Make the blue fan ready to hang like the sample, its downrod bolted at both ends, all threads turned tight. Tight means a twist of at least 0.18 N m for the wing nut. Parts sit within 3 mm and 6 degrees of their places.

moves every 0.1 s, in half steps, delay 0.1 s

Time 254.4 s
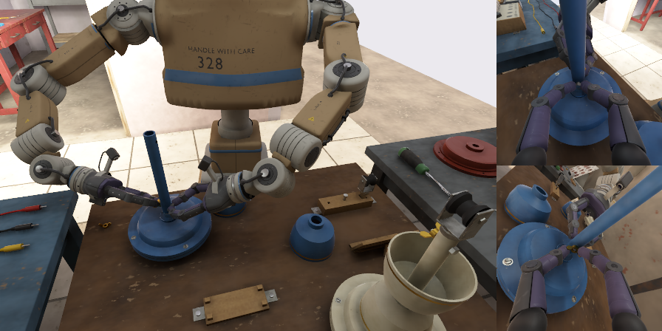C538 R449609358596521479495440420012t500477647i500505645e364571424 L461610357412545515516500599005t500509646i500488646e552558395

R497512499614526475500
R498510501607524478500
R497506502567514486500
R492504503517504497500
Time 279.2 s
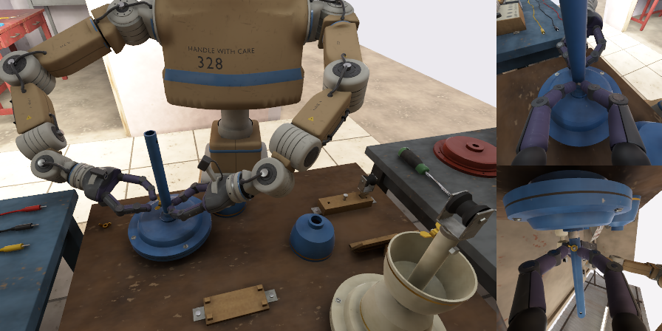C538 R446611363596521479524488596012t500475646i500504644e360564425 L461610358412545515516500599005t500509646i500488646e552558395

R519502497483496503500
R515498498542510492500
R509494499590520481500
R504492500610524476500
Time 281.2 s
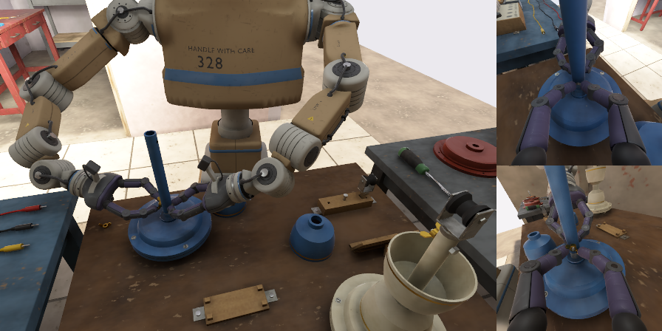C538 R448612357595521479475520405013t500475646i500505645e367576425 L461610357412545515516500599005t500509646i500488646e552558395

Ri500498497
R501500502492498503500t500500499
R493496504453490511500t500502499i500500501
R484494505410480519500t500505500i500501503
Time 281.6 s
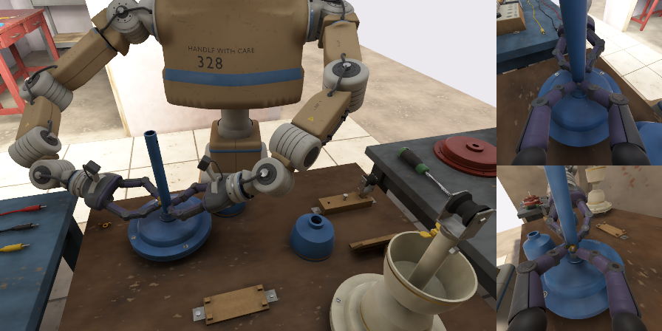C538 R448611357595521479476514404013t500473645i500503642e367576425 L461610358412545515516500599005t500509646i500488646e552558395

R484492508392476523500t500504501
R489492509387476524500t500501501i500501501
R496492509386474525500t500498501
R501496509386474525500
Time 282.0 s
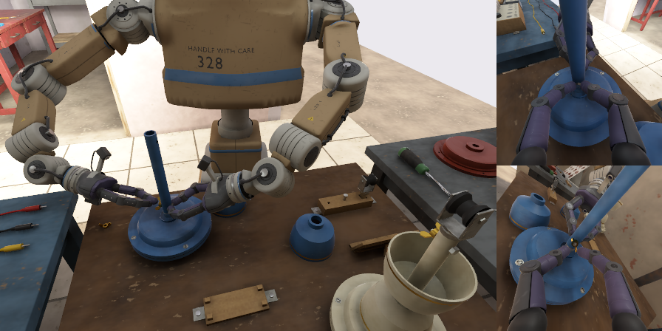C538 R445610358595521479493446416011t500477646i500504645e363572426 L461610358412545515516500599005t500509646i500488646e552558395

R504496510387476524500
R503498512388476525500
R502500511388476525500
R502504511387476524500e492480495
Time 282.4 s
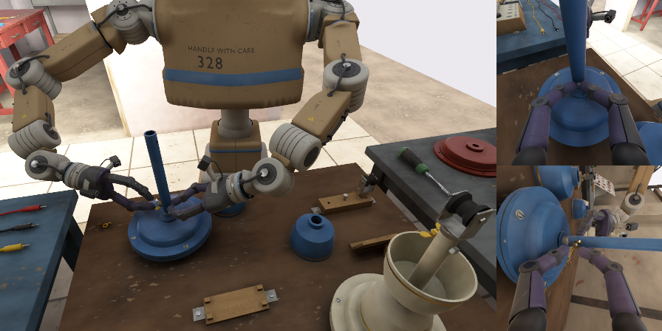C538 R445609360595521479521402497013t500475646i500505644e361568427 L461610358412545515516500599005t500509646i500488646e552558395

R502506511386474525500
R502506511386476525500
R501508509387476524500
R502510506388476525500
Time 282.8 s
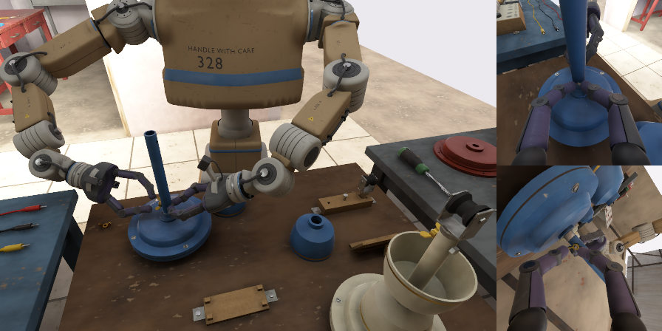C538 R445609362596521479529432567013t500475646i500505644e360565426 L461610358412545515516500599005t500509646i500488646e552558395

R505510504386476525500
R511510502395476524500
R518506498434486516500
R521504496
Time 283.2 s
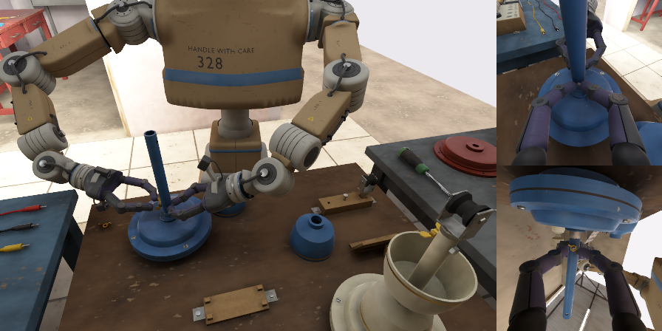C538 R447611363596521479518514597013t500475646i500505644e361564424 L461610358412545515516500599005t500509646i500488646e552558395

R516502499504502500500
R510500501518504495500
R507496500547510489500
R504494500578516484500
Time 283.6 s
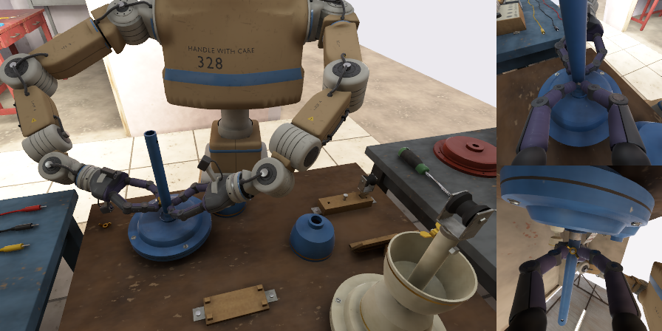C538 R450611362596521479520508598013t500475646i500505644e362565423 L461610358412545515516500599005t500509646i500488646e552558395

R503494501590520481500
R502492499592520480500i500499500
R501494497593520479500t500500499i500498499
R501494494592520480500t500501499e501500497
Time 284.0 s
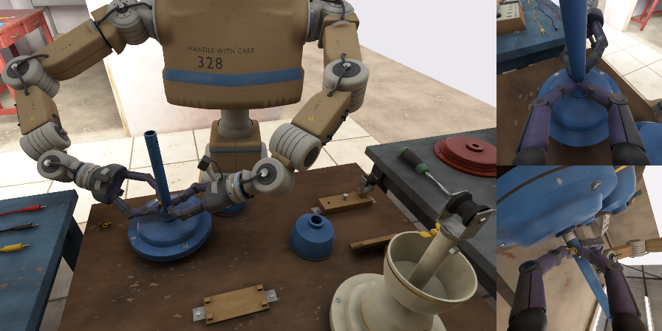C538 R450610362595521479529451582014t500474646i500505645e362566424 L461610358412545515516500599005t500509646i500488646e552558395

R501496494585518482500t500502498i500497498
R500496496579518483500t500503499
R500498496576518483500t500504499
R500500493575516484500
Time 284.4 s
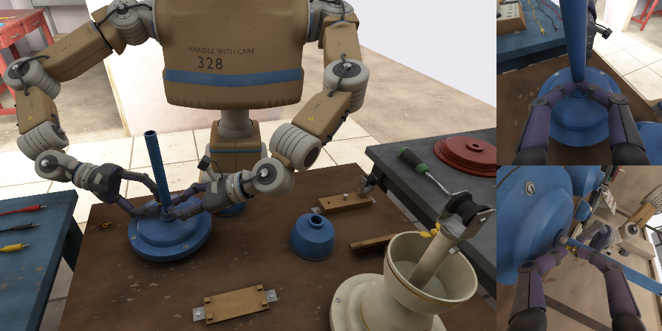C538 R450609360595521479526407525013t500474645i500504644e362567424 L461610357412545515516500599005t500509646i500488646e552558395

R498502494575516484500
R500502496575516484500
R501502494576516485500
R501504494576516485500t500499501i500500501
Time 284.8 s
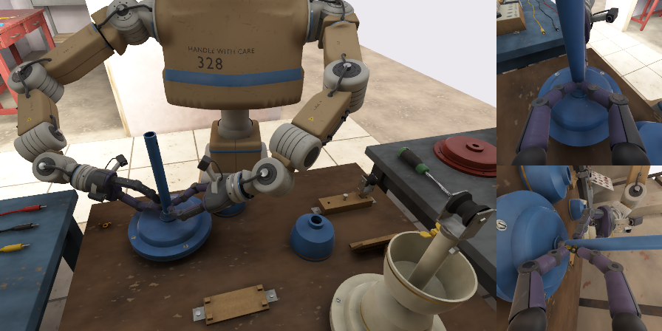C538 R450609359596521479513406468013t500475645i500505644e363570424 L461610357412545515516500599005t500509646i500488646e552558395

R504504495575514488500
R504504495573510492500t500501501
R505504497547504496500t500502501
R504502500t500504500
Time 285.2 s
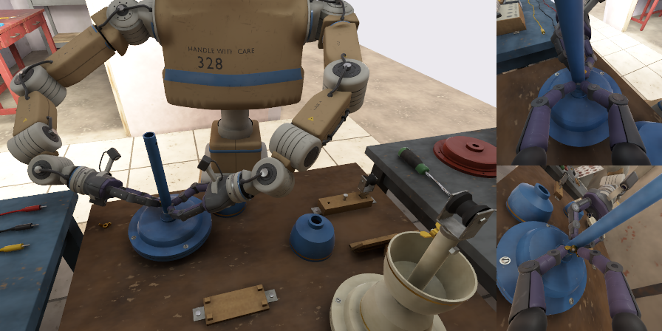C538 R450609357596523482503431427015t500473647i500504644e365571423 L461610357412545515516500599005t500509645i500488646e552558395

Rt500506499i500500501
R503502501500500500500
hold
Rt500510499i500495496
